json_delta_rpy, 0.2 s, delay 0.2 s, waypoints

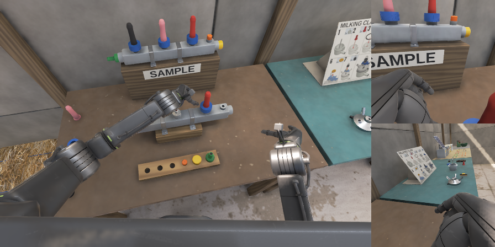R 432 -313 184, 73 16 -67, 21 -98 -1, 60, tips 13 -11 103, 13 88 104, 5 37 62, -9 33 55, -18 32 51. L 599 -26 151, 20 -64 -74, -95 -30 0, 38, tips 16 -5 105, 13 -75 106, 5 -36 62, -9 -34 55, -18 -33 49. Base. Head 1 58. Camera 124 -2 711, 53 1 -85, 1 -100 0

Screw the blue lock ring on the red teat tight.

{"right": {"position": {"x": -1.7, "y": 2.7, "z": 1.5}, "rotation": {"roll": -0.1, "pitch": 0.0, "yaw": 0.0}, "thumb": {"thumb_x": -0.2, "thumb_y": 0.3, "thumb_z": 0.1}, "index": {"index_x": -0.1, "index_y": 1.5, "index_z": -0.1}, "middle": {"middle_x": 0.0, "middle_y": -0.5, "middle_z": 0.1}, "ring": {"ring_x": -0.1, "ring_y": 0.1, "ring_z": -0.2}, "little": {"little_x": 0.5, "little_y": 0.0, "little_z": 0.9}}, "left": {"position": {"x": -45.4, "y": -19.9, "z": 0.1}, "rotation": {"roll": -0.2, "pitch": -1.7, "yaw": 0.2}, "grip": 0.49, "thumb": {"thumb_x": -2.8, "thumb_y": 1.1, "thumb_z": 0.0}, "index": {"index_x": 0.0, "index_y": -0.2, "index_z": 0.0}, "middle": {"middle_x": 0.0, "middle_y": -0.1, "middle_z": -0.4}, "ring": {"ring_x": 0.0, "ring_y": -0.1, "ring_z": 0.3}, "little": {"little_x": 0.4, "little_y": -0.1, "little_z": -0.3}}, "base": {"forward": -0.2, "left": 0.2, "turn_left": 0.0}, "head": {"pan": -0.6, "tilt": -0.1}}
